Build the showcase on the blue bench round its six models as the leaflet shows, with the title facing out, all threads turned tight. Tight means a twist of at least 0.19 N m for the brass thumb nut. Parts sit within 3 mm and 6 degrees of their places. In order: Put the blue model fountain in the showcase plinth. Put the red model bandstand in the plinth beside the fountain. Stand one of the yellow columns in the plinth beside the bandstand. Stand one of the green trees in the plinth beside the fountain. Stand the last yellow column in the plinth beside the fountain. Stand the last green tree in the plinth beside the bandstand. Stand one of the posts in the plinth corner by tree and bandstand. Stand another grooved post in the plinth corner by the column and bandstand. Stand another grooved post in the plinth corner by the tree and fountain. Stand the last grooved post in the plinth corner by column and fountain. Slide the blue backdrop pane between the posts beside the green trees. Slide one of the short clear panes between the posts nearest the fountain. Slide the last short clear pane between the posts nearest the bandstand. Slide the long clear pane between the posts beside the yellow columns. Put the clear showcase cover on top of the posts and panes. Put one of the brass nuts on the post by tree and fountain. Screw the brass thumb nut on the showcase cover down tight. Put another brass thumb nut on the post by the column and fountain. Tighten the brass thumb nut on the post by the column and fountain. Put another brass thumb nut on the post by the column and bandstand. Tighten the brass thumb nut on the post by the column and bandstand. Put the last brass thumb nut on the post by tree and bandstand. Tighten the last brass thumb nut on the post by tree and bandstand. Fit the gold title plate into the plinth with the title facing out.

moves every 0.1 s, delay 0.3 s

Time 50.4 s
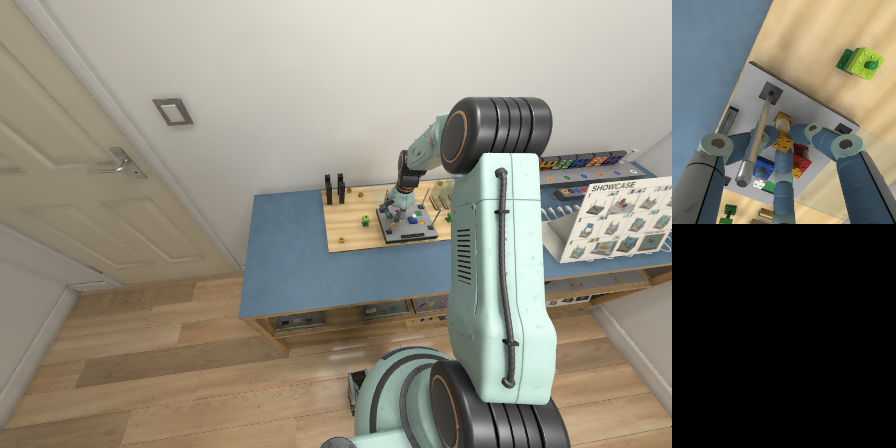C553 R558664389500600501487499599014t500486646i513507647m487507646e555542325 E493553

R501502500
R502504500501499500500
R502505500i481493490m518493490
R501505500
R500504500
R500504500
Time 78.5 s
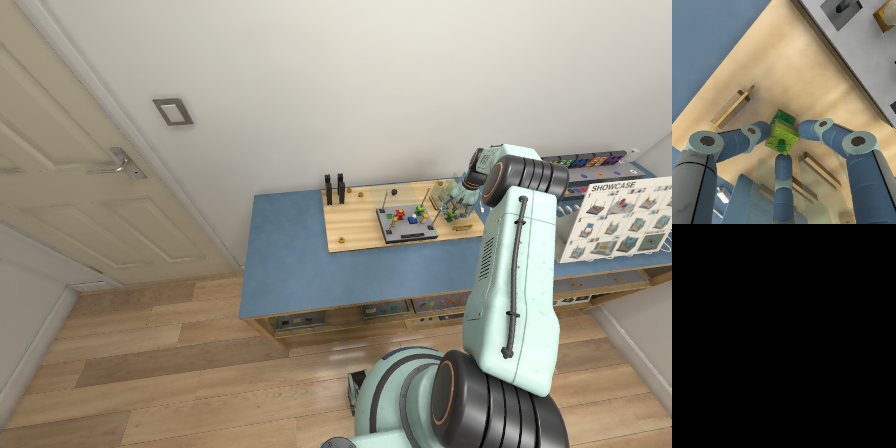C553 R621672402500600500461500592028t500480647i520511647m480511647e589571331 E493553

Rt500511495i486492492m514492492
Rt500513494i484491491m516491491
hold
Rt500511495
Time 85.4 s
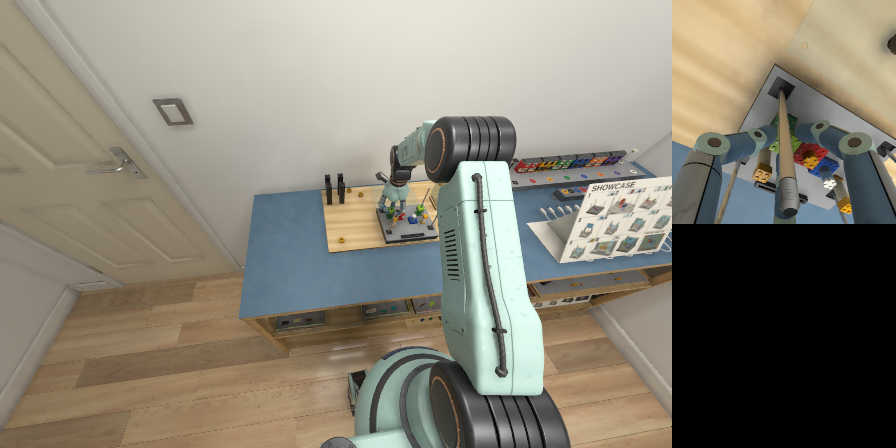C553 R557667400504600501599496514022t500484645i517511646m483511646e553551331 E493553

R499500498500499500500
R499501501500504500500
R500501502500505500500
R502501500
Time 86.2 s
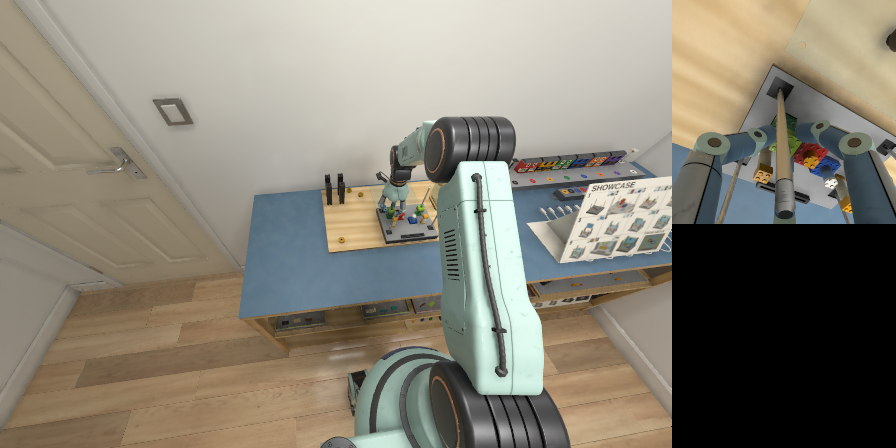C553 R557667400504600501599496513022t500484645i517511646m483511646e553551331 E493553

R502500501500502500500
hold
R499501500
R499501500
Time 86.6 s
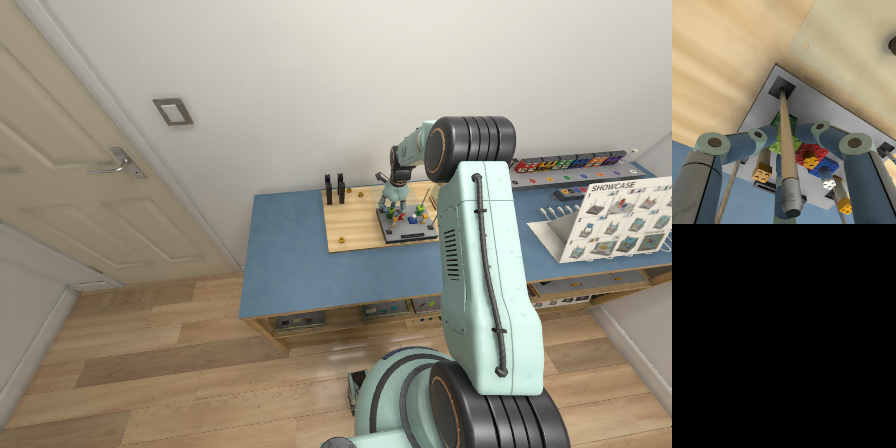C553 R557667400504600501599496515022t500484645i517511646m483511646e553551331 E493553

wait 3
R500502500
R500504500
R500505500
R500500500
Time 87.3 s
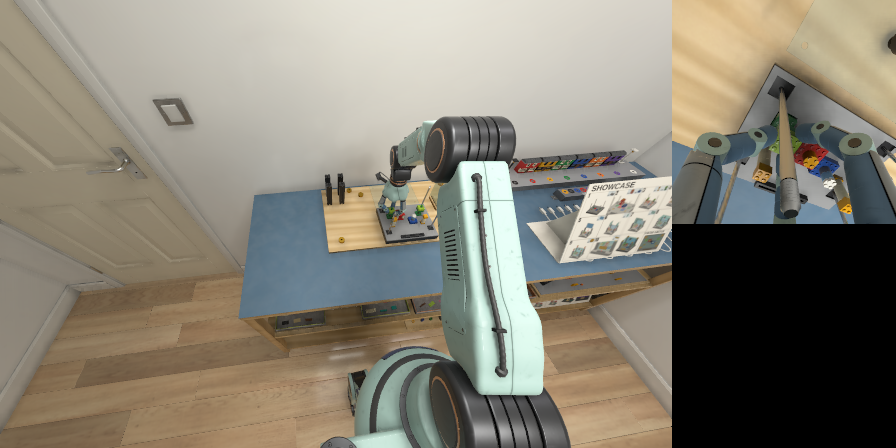C553 R557667400504600501599496514022t500484645i517511646m483511646e553551331 E493553

hold
hold
Rt500508496i482493491m517494492
hold
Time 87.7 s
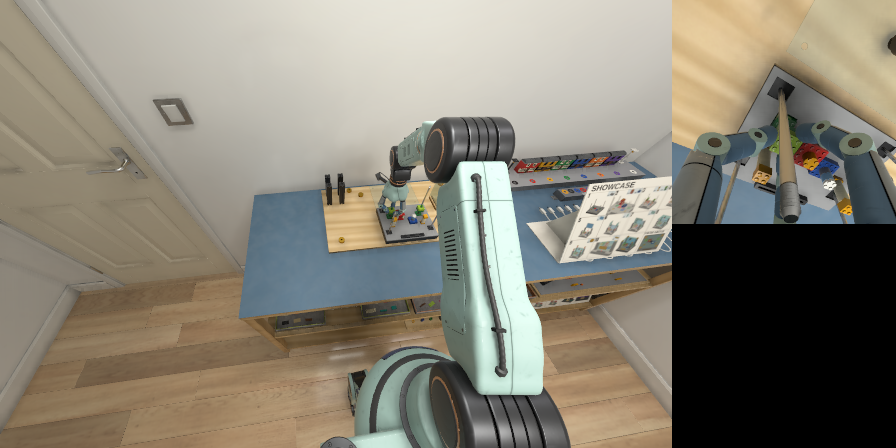C553 R557667400504600501599496514022t500485645i517511646m483511646e553551331 E493553

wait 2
R500502500
R500503500
R500505500
R500506500
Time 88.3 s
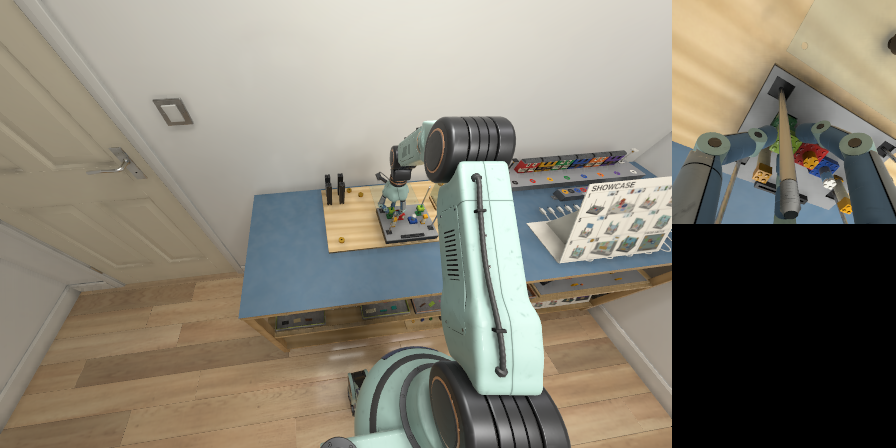C553 R557667400504600501599496514022t500485645i517511646m483511646e553552331 E493553

R500500500
R500499499
Rt500507497m516494493
hold
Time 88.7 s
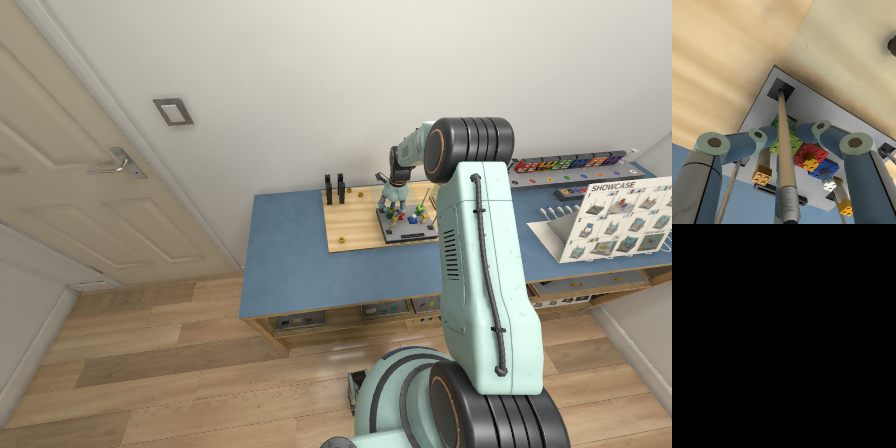C553 R557667401504600501599495514022t500485645i518511646m484511646e553552331 E493553

hold
Ri480493490
R501501500
R501503500
R500504500
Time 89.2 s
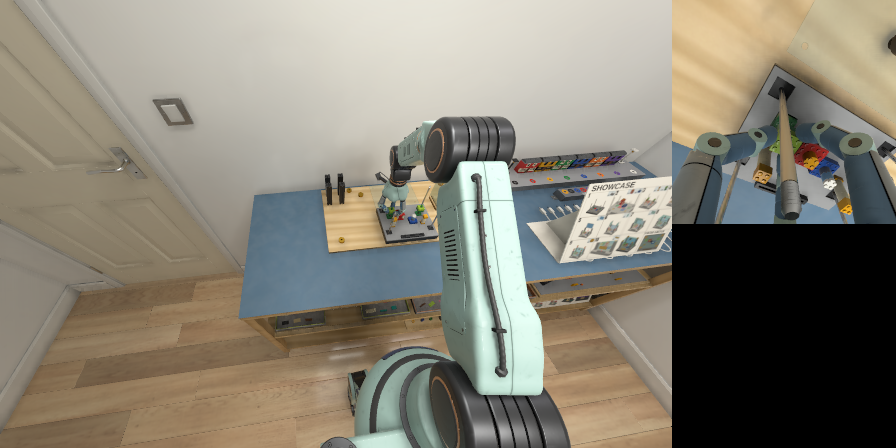C553 R557667400504600501599496514022t500485645i518511646m483511646e553552331 E493553

R500500500i482493491
hold
Ri481493490
hold
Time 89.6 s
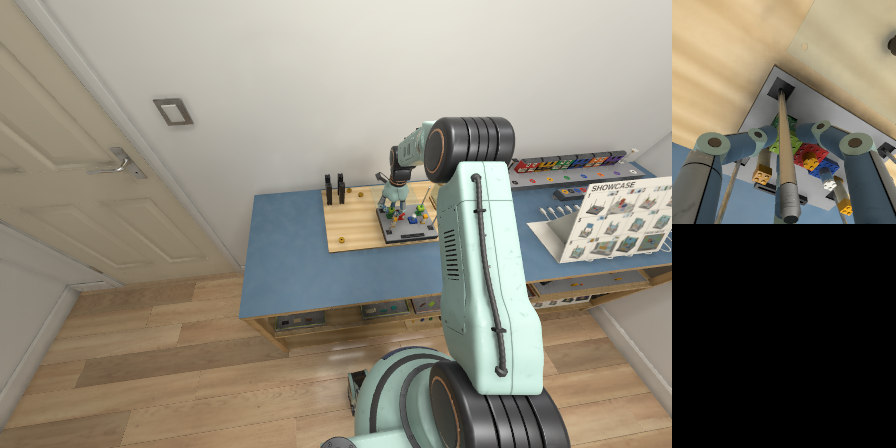C553 R557667400504600501599496514022t500485645i517511646m483511646e553552331 E493553

hold
hold
hold
R500499500
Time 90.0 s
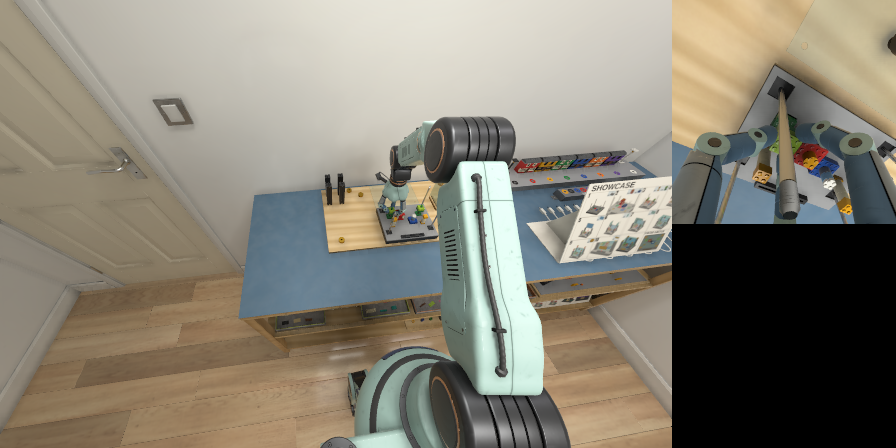C553 R557667400504600501599496514022t500484645i517511646m483511646e553552331 E493553

R500497500
R499496500
R498496500t501506497m518494492
hold
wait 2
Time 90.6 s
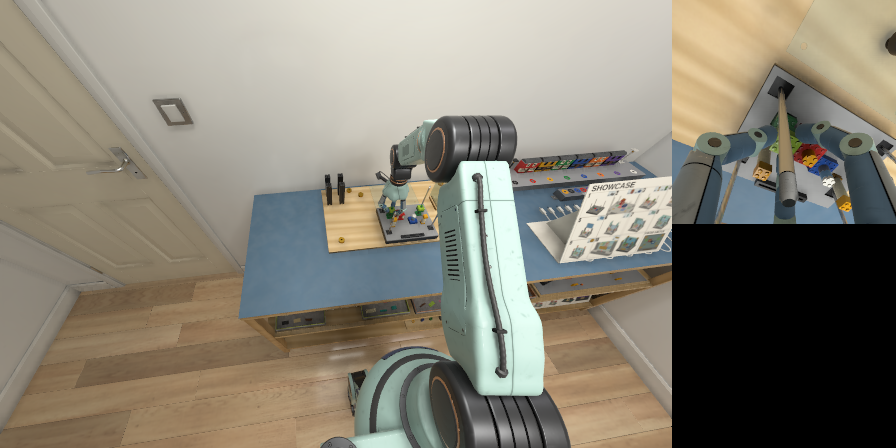C553 R557665400504600501599496514022t500484645i517511646m483511646e553551331 E493553

hold
R501502500500501500500
R501503500
R501504500500501500500
R500504500
R500504500
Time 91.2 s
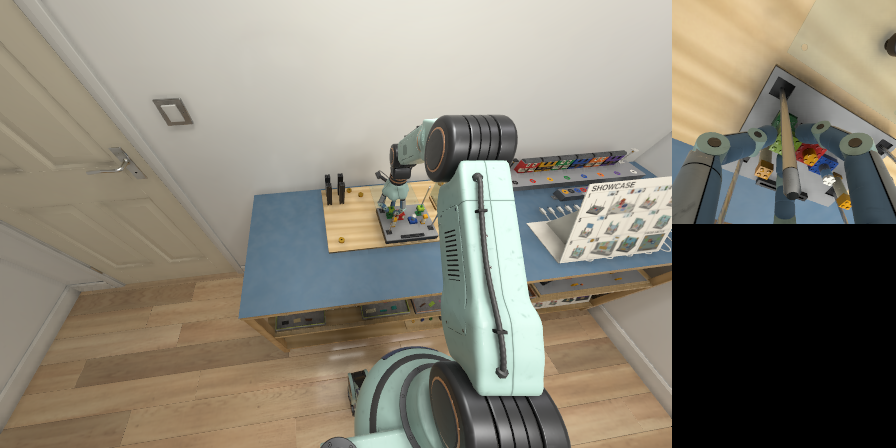C553 R557666400504600501599496514022t500484645i517511646m483511646e553551331 E493553

R500504500
R500504500
R500503500
R500500500
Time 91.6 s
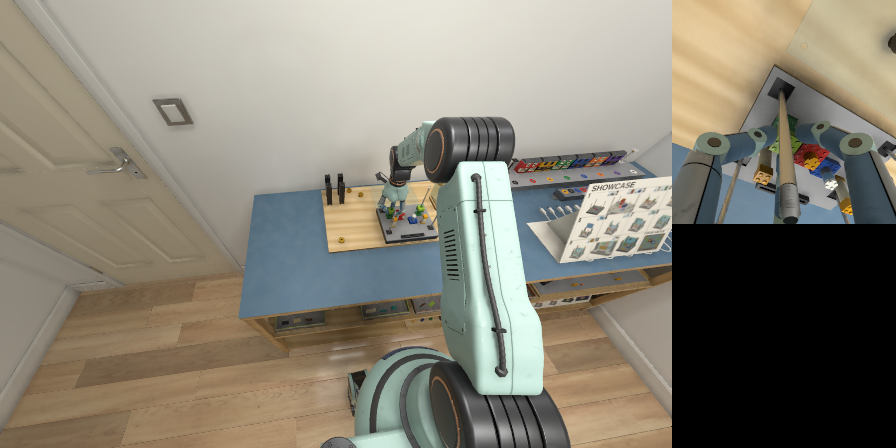C553 R557667400504600501599496513022t500484645i517511646m483511646e553552331 E493553

hold
hold
hold
hold
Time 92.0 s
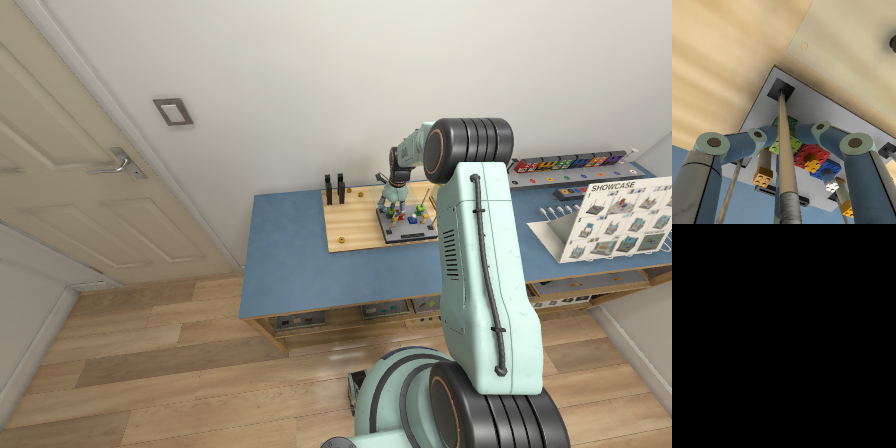C553 R557668400504600501599496513022t500484645i517511646m483511646e553552331 E493553

hold
Rt500503499i490497496m509497496
Rt500501500i499500500m501500500
Rt500498500i502501500m498501500
Rt500496500i503502500m497502500
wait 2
Rt500497500i500499500
Rt500497501i500499500m499500500
Rt500496501i501499500
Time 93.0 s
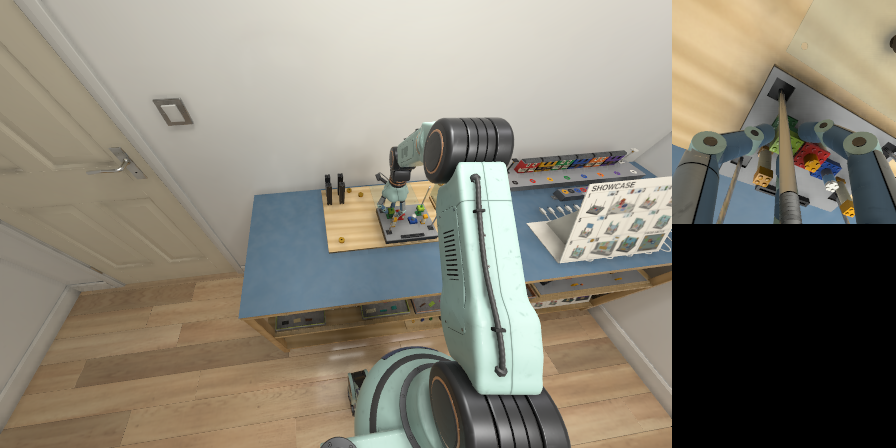C553 R557668400504600501599496513030t500480645i520513646m479513646e553552331 E493553

hold
hold
R500488499t500497500i502501500m498500500
R500474500
R500461500
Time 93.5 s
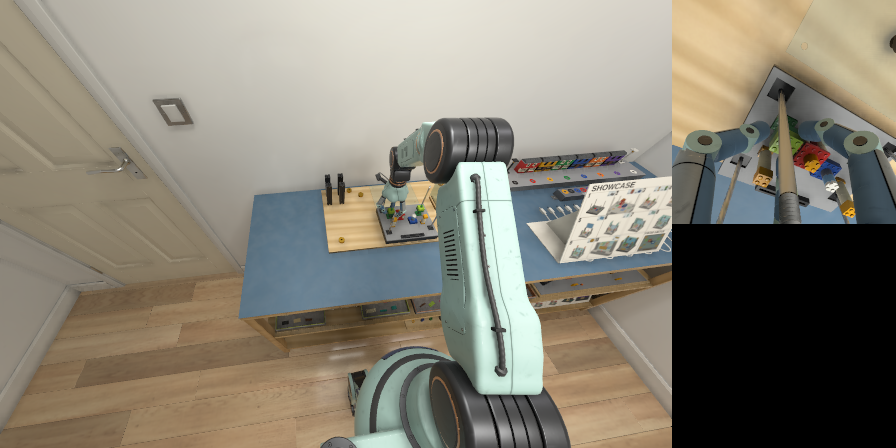C553 R557668400504600501599496513033t500476646i521512646m479513646e553552331 E493553

R498454501500501500500
R488453506501508501500
R475459513502515501500
R461475520503523502500
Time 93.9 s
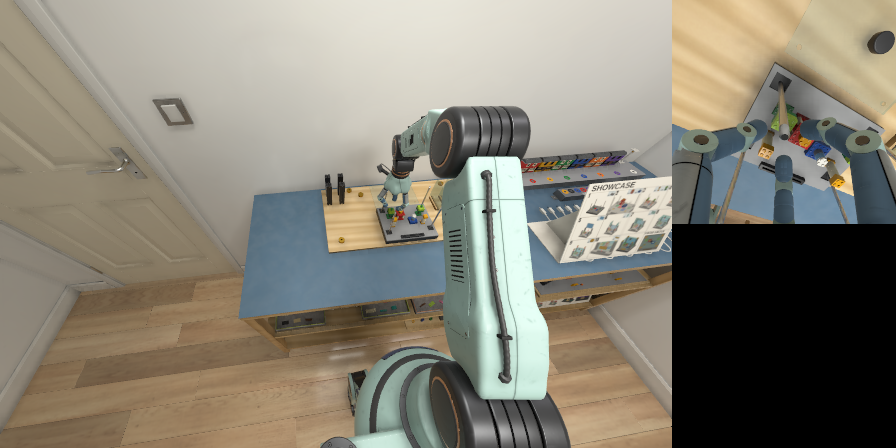C553 R556652400504600502599496512037t500473646i523513646m477513646e553544326 E493553

R452491525504529503500
R448499526504532504500
R447501526504533505500
R448501526504532505500
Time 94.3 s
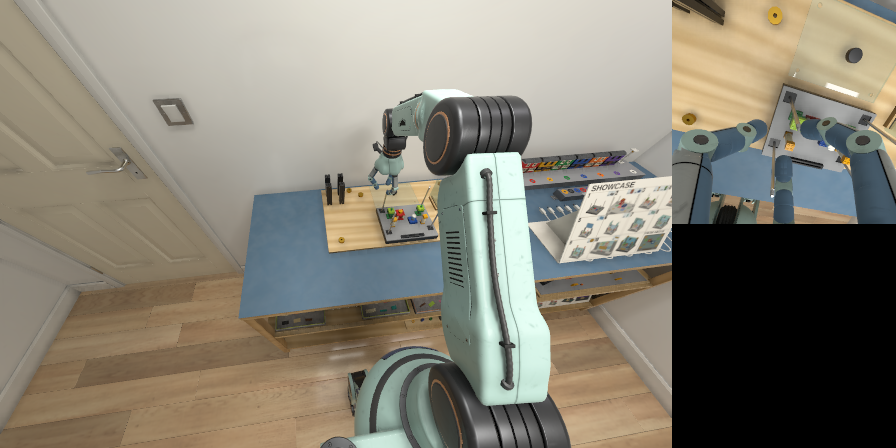C553 R541640409502600505598499480037t500473646i523513646m477513646e546544326 E493553

R449503526504531505500
R456510522504527505500
R465517517503522504500
R479520511502513503500
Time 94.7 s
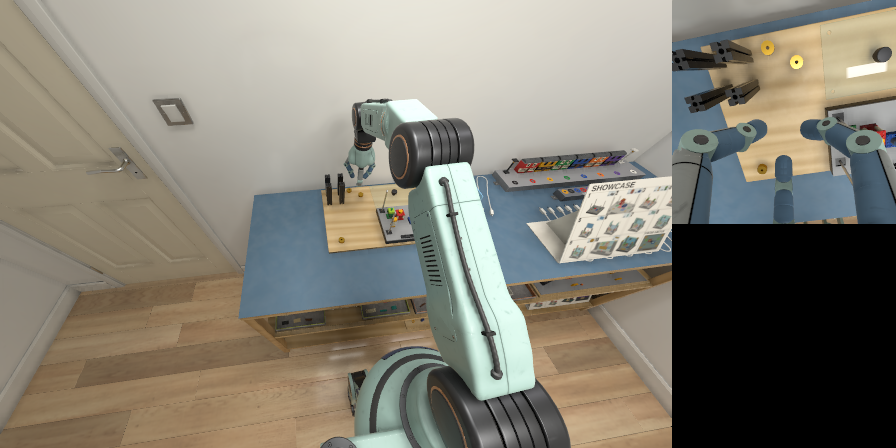C553 R518640420499599510577507437037t500473646i523513646m477513646e535556332 E493553

R491519506501506502500
R497511502
hold
hold
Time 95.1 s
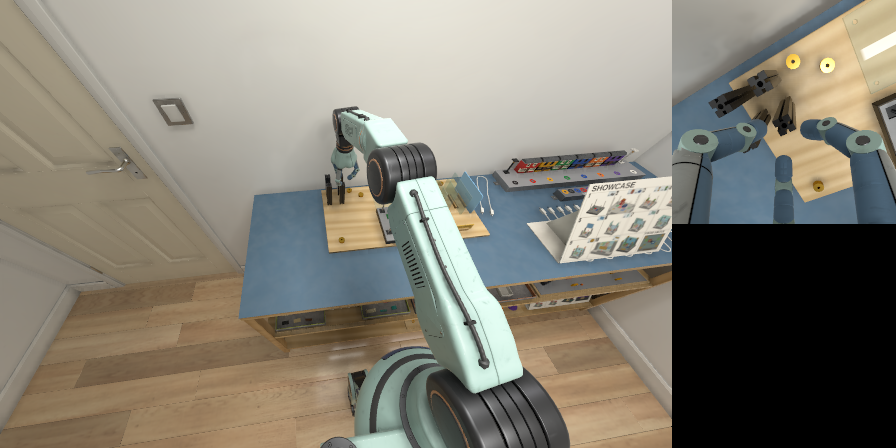C553 R507648425497599513561512421037t500473646i523513646m477513646e531568335 E493553

hold
R500510500500501500500
R500520500
R500527500
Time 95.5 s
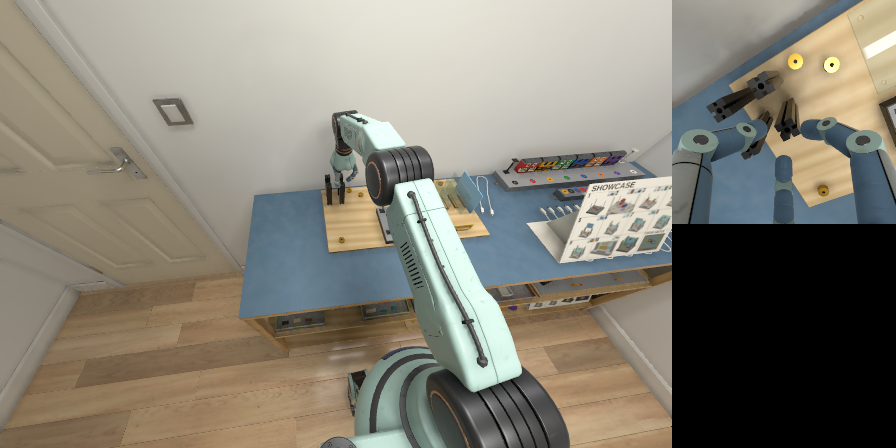C553 R507649425497599513561513421037t500473646i523513646m477513646e530568335 E493553

R500528501
R500524500
R500517500
R500509500
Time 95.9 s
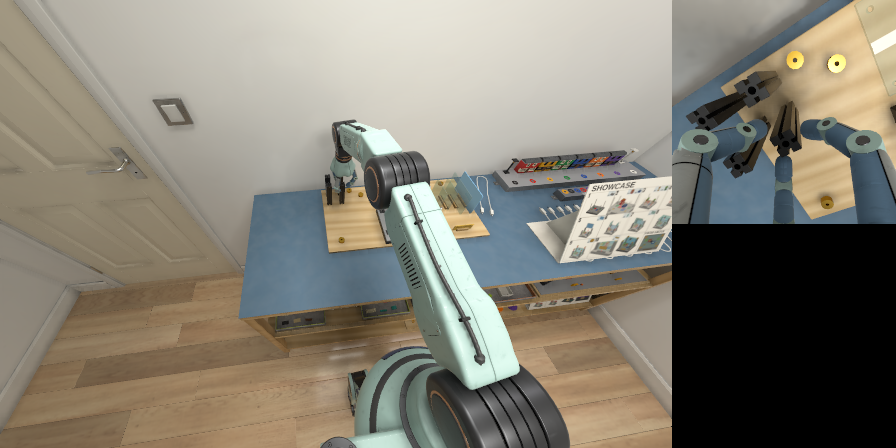C553 R507660426497599513560512421037t500473646i523513646m477513646e530574337 E493553

R500503500
hold
hold
Rt500505500i496498500m505497500
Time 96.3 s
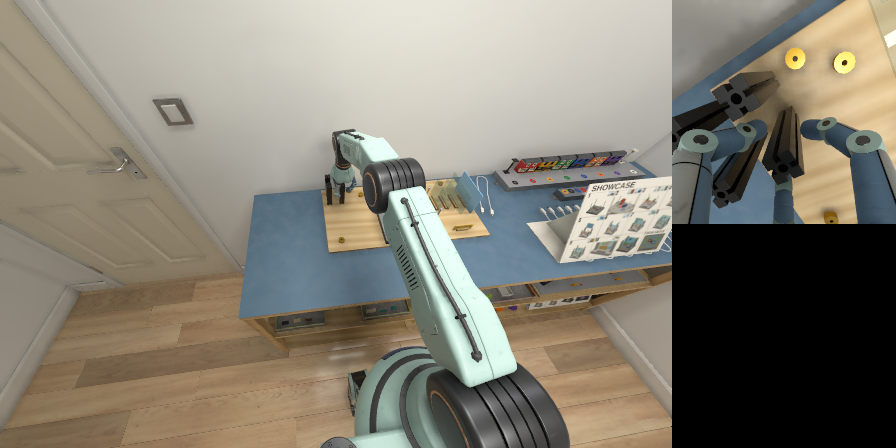C553 R507664426497599513560512421037t500473646i523513646m477513646e530576337 E493553

Rt500502500i499500500m502499499
Rt500506498i493496497m508496497
Rt500504500i497498500m504498500
Rt500503501m502499501
Rt500497502i504502502m498501502
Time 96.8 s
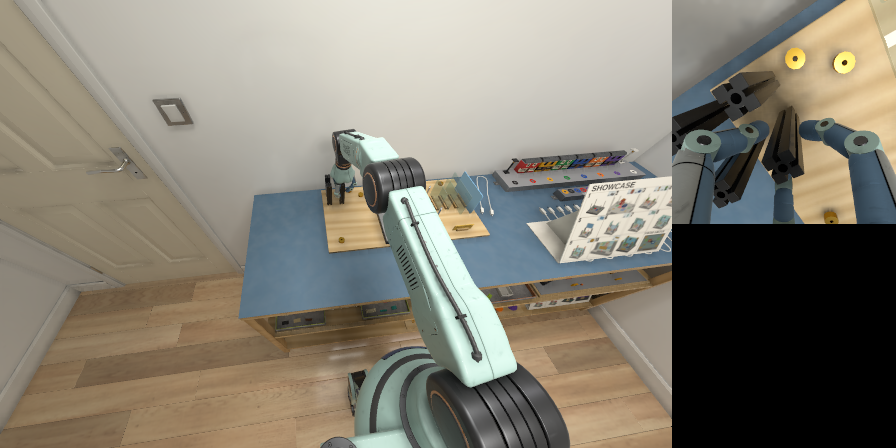C553 R507664426497599513560512421032t500476646i521512646m480511646e530576337 E493553

Rt500503498i495497497m505497497
Rt500512495i485491493m515491493
Rt500517492i479488489m520488488
Ri482489491m518490490
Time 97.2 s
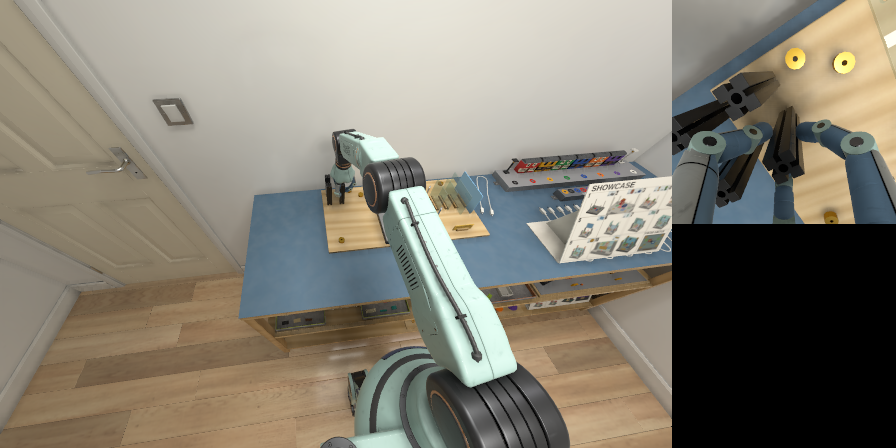C553 R507664426497599513560512421028t500478647i520511646m482510646e530576337 E493553

hold
Ri484489491
hold
hold
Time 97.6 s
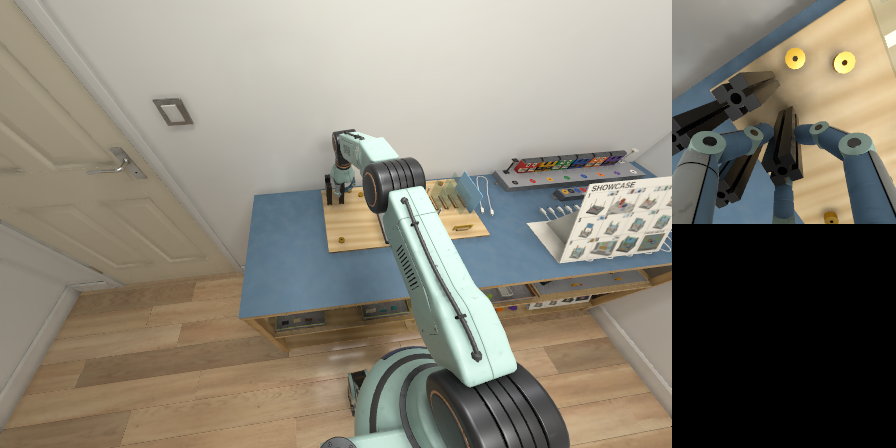C553 R507664426497599513560512421021t500480646i515510645m485509645e530576337 E493553

R500494500
R500489500
R500486500
R500486500
R500491500
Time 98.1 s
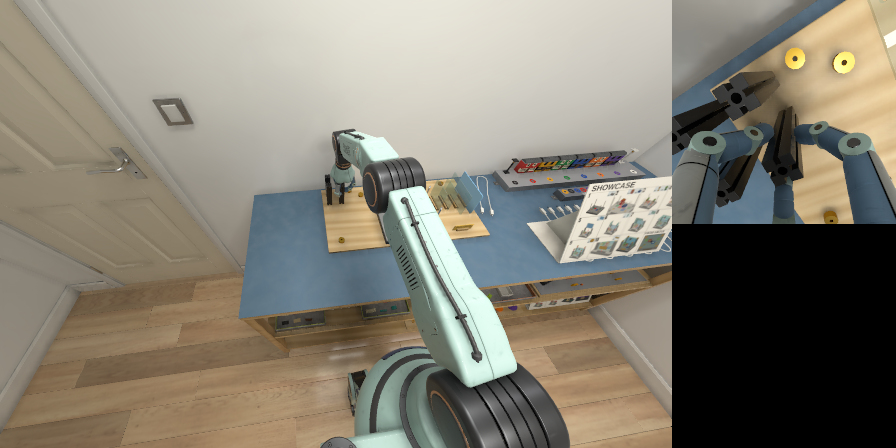C553 R507662426497599513560513421021t500480646i515510645m485509645e530575337 E493553

R500497500
hold
hold
R500487500
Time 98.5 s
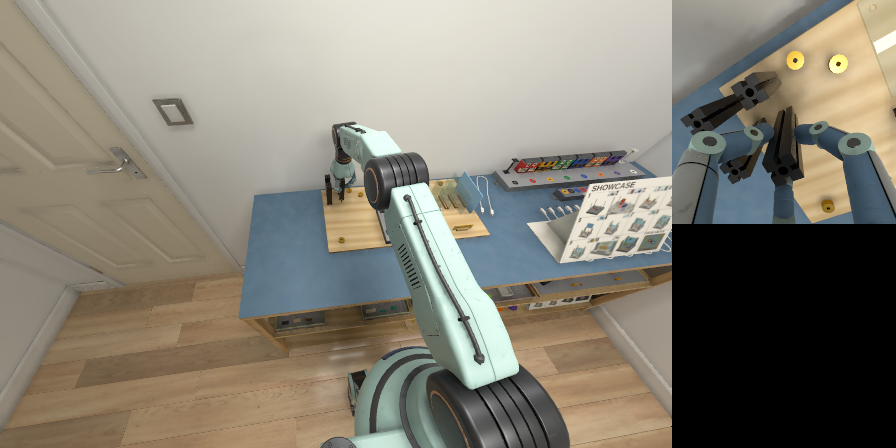C553 R507658426497599513560513421021t500480645i515510645m485509645e530573336 E493553

R501473500
R504460498
R507452497
R515447494
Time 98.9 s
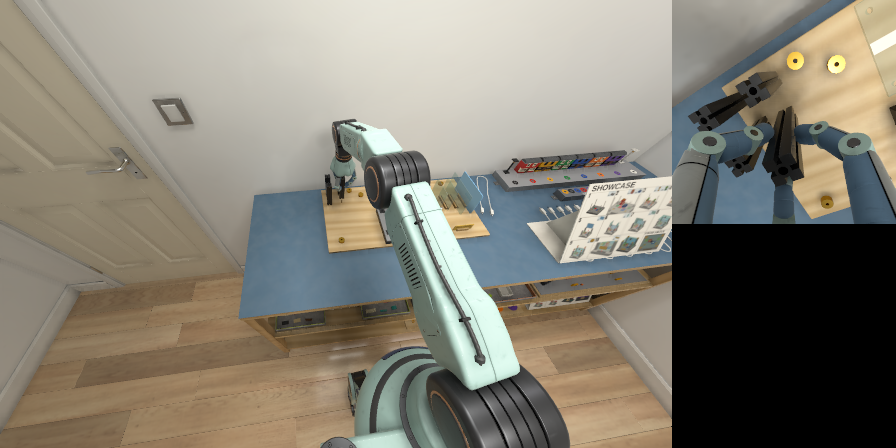C553 R507652425497599513560513421021t500480645i515510645m485509645e530570336 E493553

R524448490499499500500
R535458485499498500500i485488491m517490490
R545470481499497500500
R551484478499497499500
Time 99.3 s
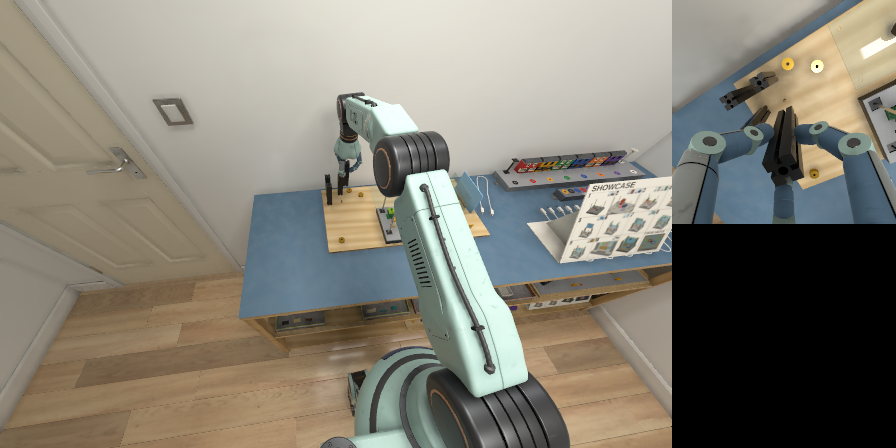C553 R514631423497599513560513421021t500480645i515510645m485509645e534555331 E493553

R554494477499497499500
R549499479499497499500
R542501483499498499500
R529506488499499499500
